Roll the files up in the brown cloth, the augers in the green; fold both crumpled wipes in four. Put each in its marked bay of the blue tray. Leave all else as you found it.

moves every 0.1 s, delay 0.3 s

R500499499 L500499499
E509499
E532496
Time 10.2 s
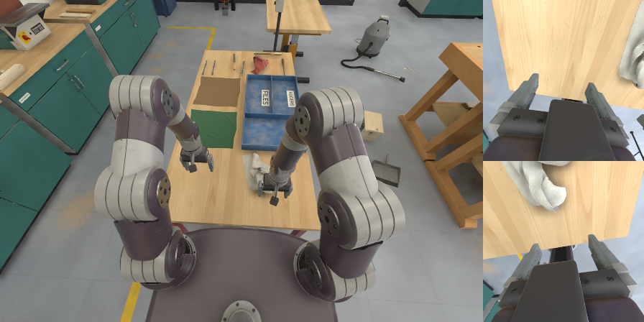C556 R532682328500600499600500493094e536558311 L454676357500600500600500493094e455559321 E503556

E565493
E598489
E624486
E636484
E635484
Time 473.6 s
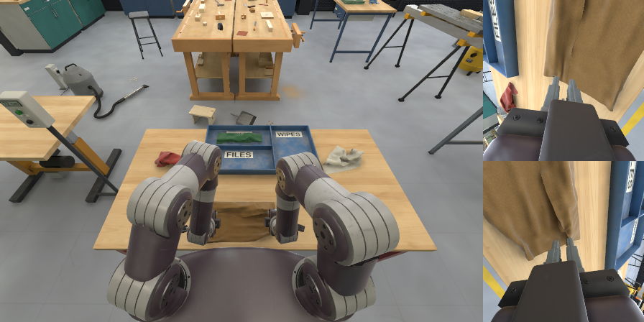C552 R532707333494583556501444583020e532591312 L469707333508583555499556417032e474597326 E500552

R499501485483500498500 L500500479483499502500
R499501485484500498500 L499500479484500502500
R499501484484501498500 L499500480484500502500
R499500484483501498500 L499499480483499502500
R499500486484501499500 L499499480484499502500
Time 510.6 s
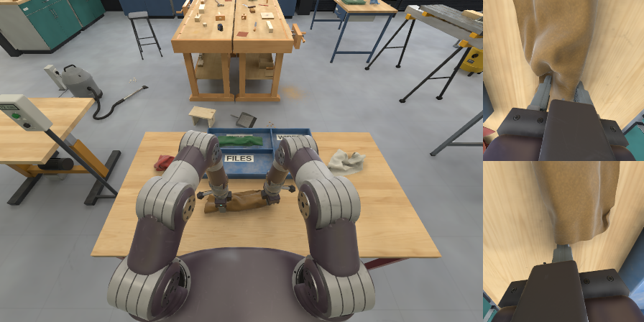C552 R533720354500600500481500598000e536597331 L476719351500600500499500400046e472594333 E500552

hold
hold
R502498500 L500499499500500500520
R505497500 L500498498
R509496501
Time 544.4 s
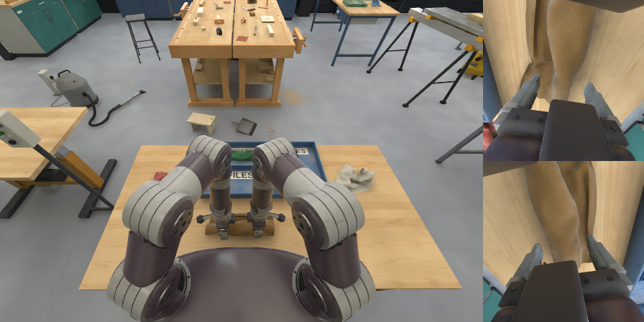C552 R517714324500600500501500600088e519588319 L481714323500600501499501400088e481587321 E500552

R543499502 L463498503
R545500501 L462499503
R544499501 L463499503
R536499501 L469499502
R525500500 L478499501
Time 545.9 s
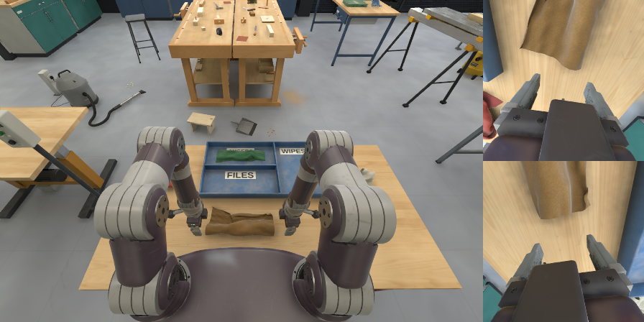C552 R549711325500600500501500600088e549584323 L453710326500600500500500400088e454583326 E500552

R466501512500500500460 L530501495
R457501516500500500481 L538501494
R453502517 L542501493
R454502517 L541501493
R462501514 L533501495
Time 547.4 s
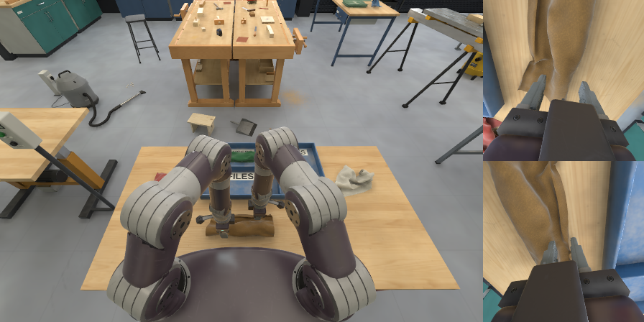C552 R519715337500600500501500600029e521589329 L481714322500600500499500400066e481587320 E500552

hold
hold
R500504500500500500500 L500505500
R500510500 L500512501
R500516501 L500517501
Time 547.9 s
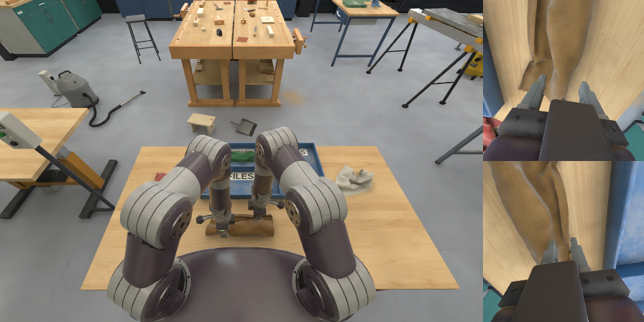C552 R519715337500600500501500600029e521589329 L481714322500600500499500400066e481587320 E500552

R500518502 L500519501
R500516501 L500516500
R500512499 L500511499
R500508498 L500506498
R500505499 L500503499
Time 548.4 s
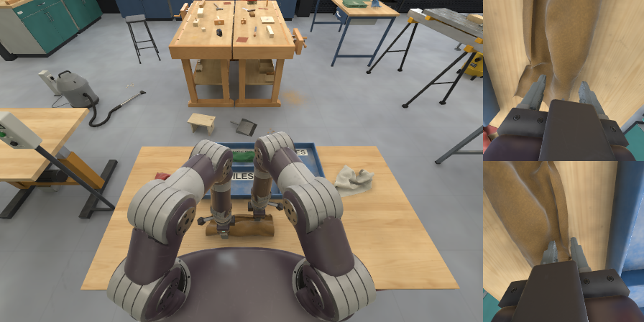C552 R519721338500600500501500600029e521595331 L481721323500600500499500400066e481594322 E500552

hold
hold
hold
R501503499501500501497 L500500499500500500497
hold
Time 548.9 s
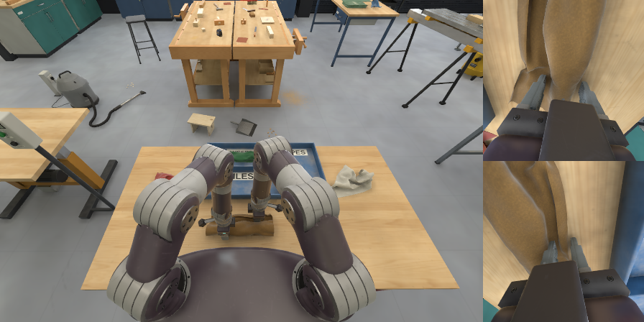C552 R519725338500600500501500600029e521599332 L481725324500600500499500400066e482598323 E500552

R500503499501500501497 L500499499500500500497
hold
R500503501501500500497 L500499500500500500497
R500503500
R500503500501500501497 L500499500500500500497
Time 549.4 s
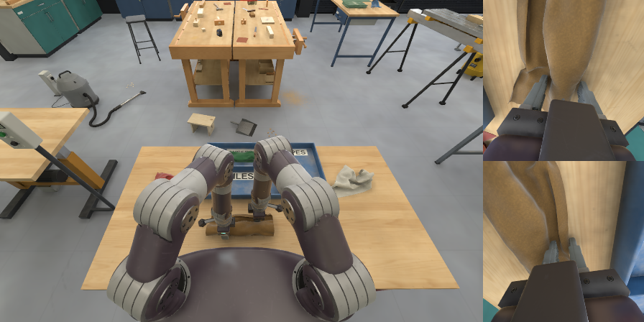C552 R519725338500600500501500600024e521599332 L481725324500600500499500400061e482598324 E500552

hold
R500503501501500501497 L500500499500500500497
L500500499
R500503501501500500497 L500499499500500500497
hold
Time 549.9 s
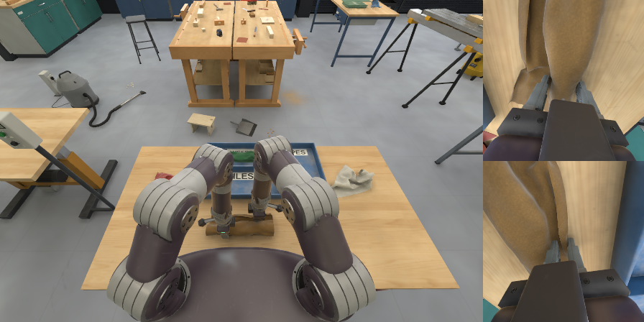C552 R519725338500600500501500600019e521599332 L481725324500600500499500400055e482598324 E500552

R500503501501500500497 L500499500500500500497
hold
R500503501501500501497 L501500500500500500497
hold
R500503500501500501497 L500499499500500500497
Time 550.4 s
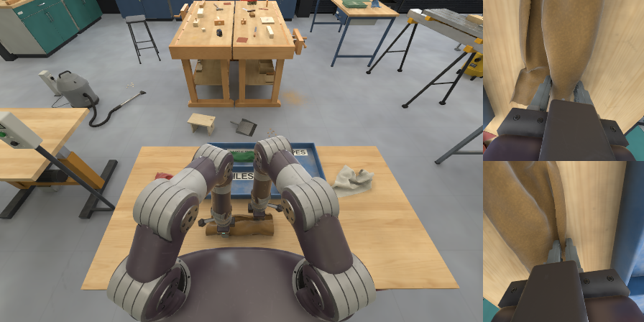C552 R519725338500600499501501600012e521599332 L481725324500600500499500400046e482598324 E500552

hold
L500500499500500500497
hold
L500499500500500500497
L500499500
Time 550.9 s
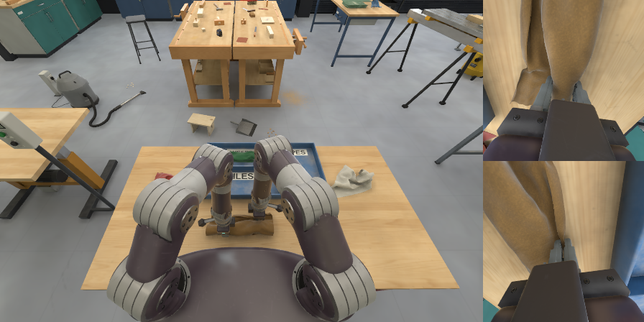C552 R519725338500600499501501600008e521599332 L481725324500600500499500400040e482598324 E500552

L500499499500500500497
hold
L500500499500500501497
hold
L500500500500500500497
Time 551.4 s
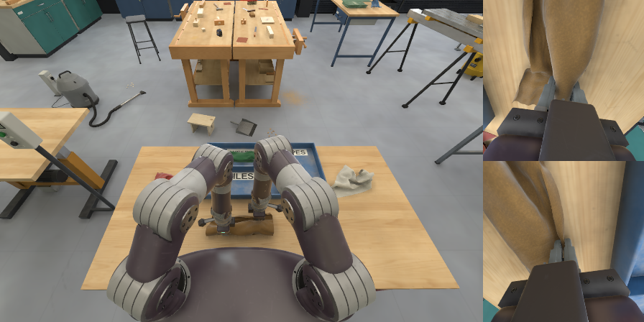C552 R519725338500600499501501600008e521599332 L481725324500600500499500400032e482598324 E500552

hold
L500500499
hold
hold
hold
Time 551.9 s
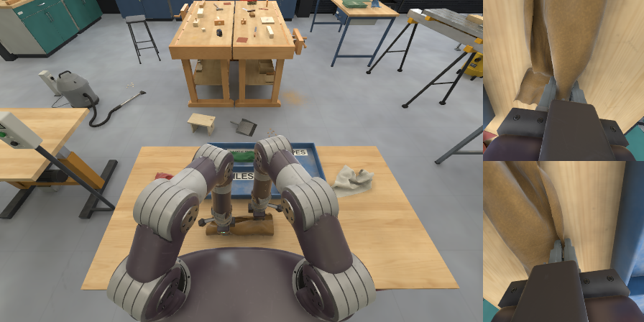C552 R519725338500600500501501600008e521599333 L481725324500600500499500400029e482598324 E500552

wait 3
R500502501
R500500502
R500498504
R500497504
R499497505
R499498506
R500499505
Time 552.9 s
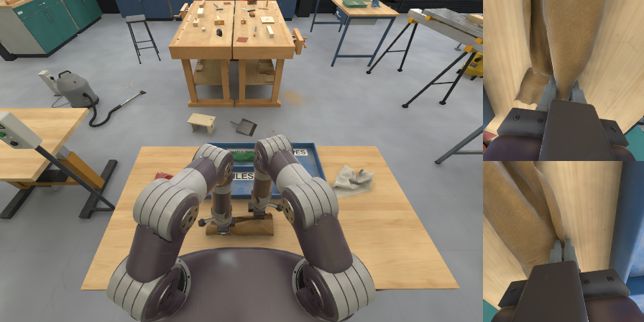C552 R519725339499600500501500600008e521598332 L481725323500600500499500400029e482598323 E500552

R500499503
hold
R500499500
hold
hold
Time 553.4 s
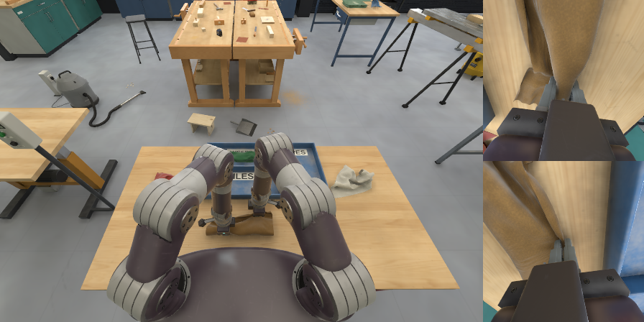C552 R519724342499600500501500600008e521598334 L481725323500600500499500400029e482598323 E500552

R500500503
R500500506
R501499505
R500499502500500500500
hold
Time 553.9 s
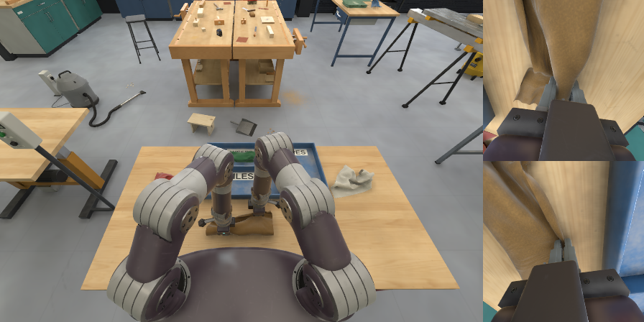C552 R519724343499600500501500600008e522598334 L481725323500600500499500400029e482598323 E500552

hold
hold
hold
R500499500500500500514
hold
R500499501
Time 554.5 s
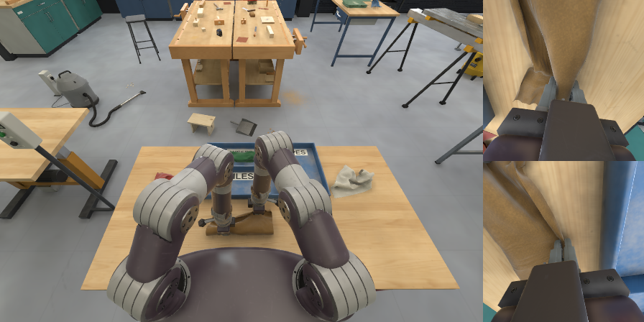C552 R519724344500600500501500600008e522598335 L481725323500600500499500400029e482598323 E500552

R500497502
hold
R501498499
hold
hold
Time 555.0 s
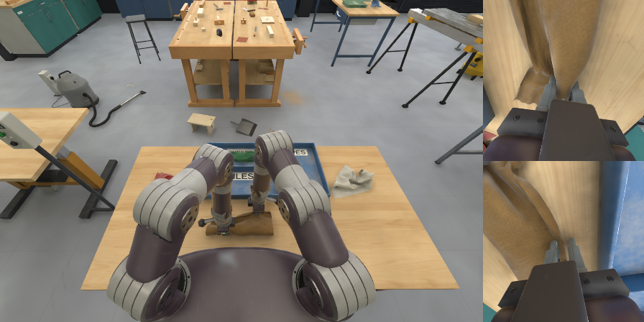C552 R519723345500600501501499600022e522597336 L481725323500600500499500400029e482598323 E500552

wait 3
R500489497500500500500
R500480495
R500485495
hold
hold
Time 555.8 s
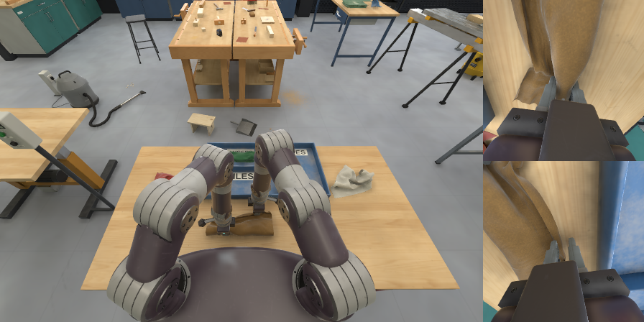C552 R519721345500600500501500600022e522595335 L481725323500600500499500400029e482598323 E500552

hold
hold
hold
R499494490500500500540e498496493
R497490481500500500540e498491484
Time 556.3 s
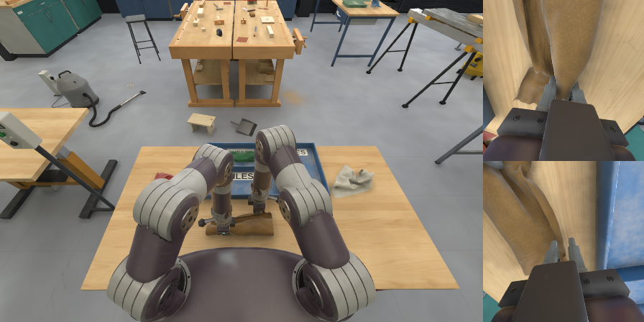C552 R519718344500600500501500600022e522592334 L481725323500600500499500400029e482598323 E500552

R497488477500500499540
R498490472500500499534e498493492 Le502500504
R498497465
R498504461
R498503473
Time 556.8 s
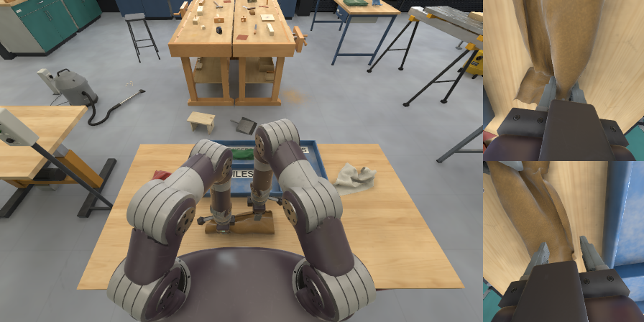C552 R517709337500600500501500600077e521583330 L481720323500600500499500400029e481593322 E500552

R499500489
hold
R501500500
R501500500500500500484
R500500499
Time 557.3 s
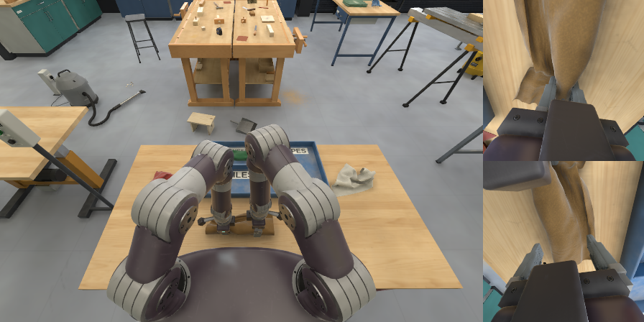C552 R517711324501600500501500600088e515585327 L481721323500600500499500400029e482594324 E500552

R500501497
R501504495
R501506494
R501507496
R501507497
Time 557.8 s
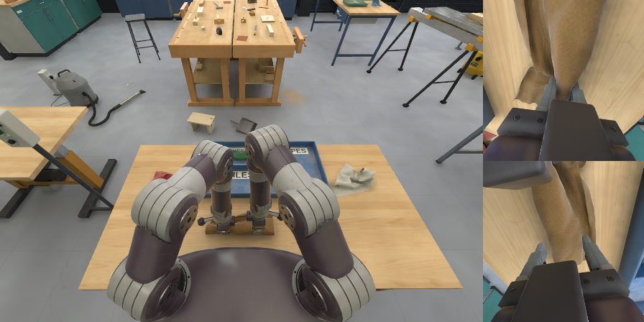C552 R517712324501600500501500600072e515585327 L481721323500600500499500400029e482594323 E500552

R500508498
R500508499
R500506499
R500504500
R500502500
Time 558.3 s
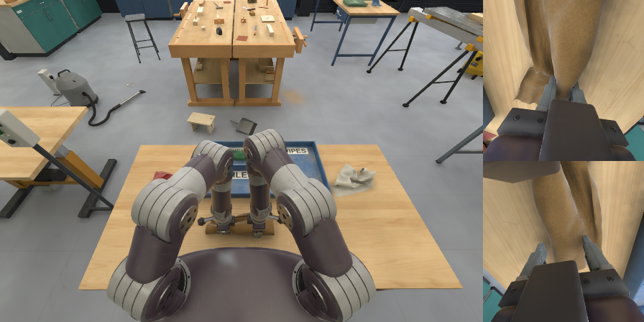C552 R517716322501600500501500600072e514590328 L481721323500600500499500400029e482594323 E500552

hold
hold
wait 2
R500502499
R500505499
R500506499
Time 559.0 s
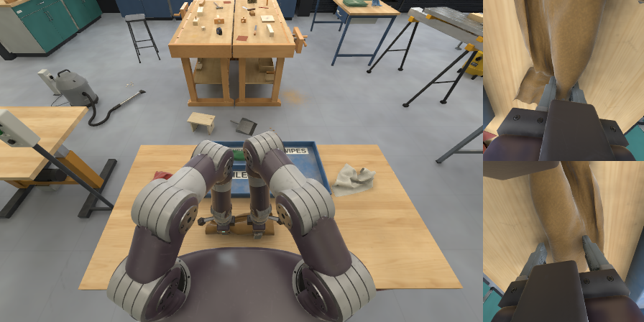C552 R517718322501600500501500600072e514592329 L481721323500600500499500400029e482594323 E500552

R500506499
hold
hold
hold
hold
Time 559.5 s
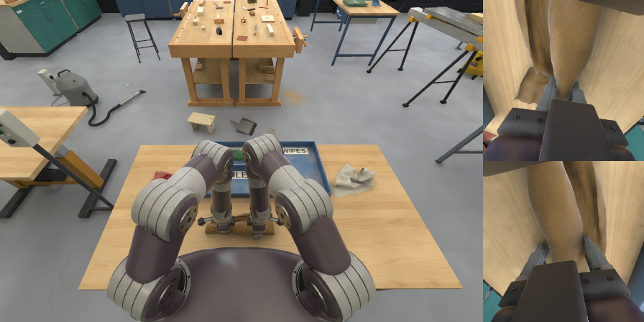C552 R517721322501600500501500600072e513595329 L481721323500600500499500400029e482594323 E500552

R500500500500500500495
hold
R500500499500500500495
R500499499
R500499499500500500495
hold
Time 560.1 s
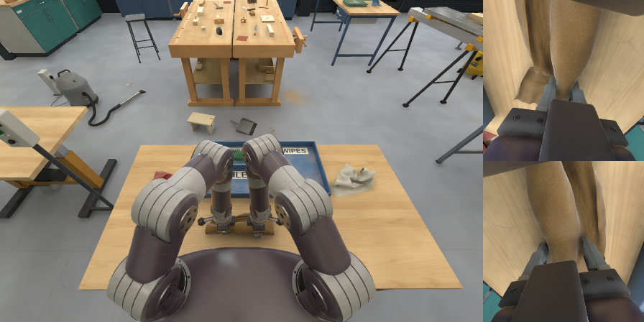C552 R517721323501600500501500600062e513595329 L481721323500600500499500400029e482594323 E500552

R500500499500500500495
hold
R500500499499500500495
hold
R500500499500500501495
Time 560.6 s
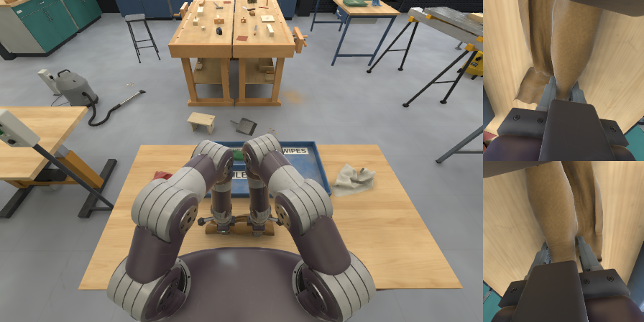C552 R517721323501600501501499600053e513595329 L481721323500600500499500400029e482594323 E500552

hold
R500500500500500500495
hold
R500500500500499500495
hold
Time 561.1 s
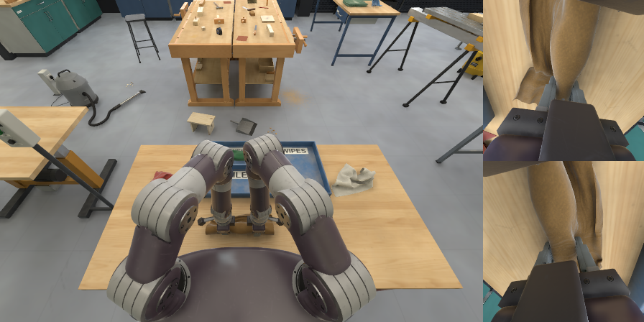C552 R517721322500600500501500600045e514595329 L481721323500600500499500400029e482594323 E500552

hold
R500500501
hold
hold
R500500500
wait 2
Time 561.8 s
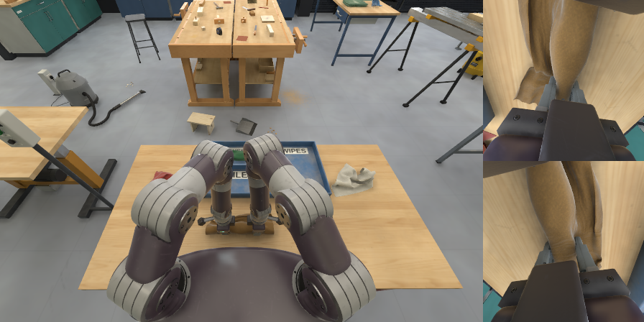C552 R517721323500600500501500600044e514595330 L481721323500600500499500400029e482594323 E500552

hold
R500500500500500500490
hold
hold
hold
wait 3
